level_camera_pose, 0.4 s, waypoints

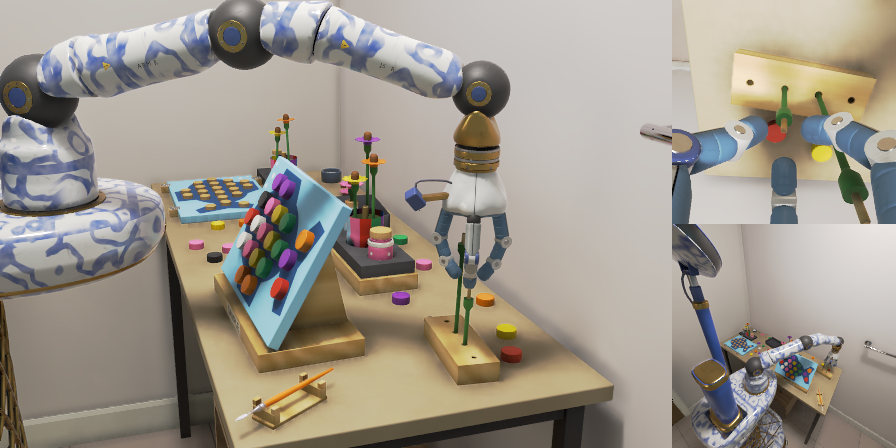R 182 394 1021, -1 100 1, 15 -1 99, 26, tips 0 -21 147, 18 11 146, -18 11 147. Base. Camera 535, 0 30 95, 100 1 0
R546599505499600501515499599026t500500500i500500500m500500500 B500500500

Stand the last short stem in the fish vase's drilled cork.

R546608505499600500515500599027t500499500m499500500 B500499500
